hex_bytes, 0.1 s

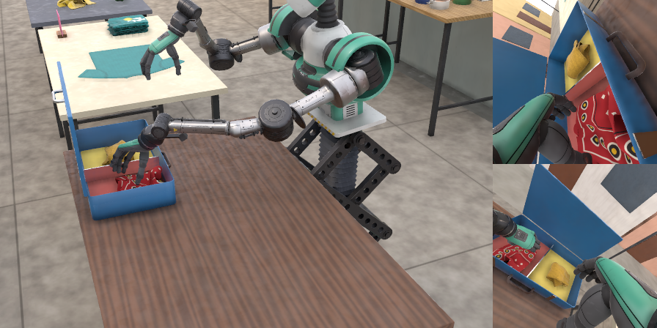R -284 663 1758, -1 100 1, -94 0 -33, 84, tips 15 -3 124, 21 96 125, 4 96 125, -12 97 121, -28 97 106. L -378 901 1519, -32 91 -27, 65 1 -76, 76, tips 15 -1 124, 21 -92 125, 4 -93 125, -13 -93 122, -28 -93 108. Base. Camera 960, -1 50 87, 100 2 0

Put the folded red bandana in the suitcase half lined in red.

80080080080080080020B80080080080080080080080080080080080080080080081F7FD83883F8187E334A800800800800800800800800800800800800800800800800800800
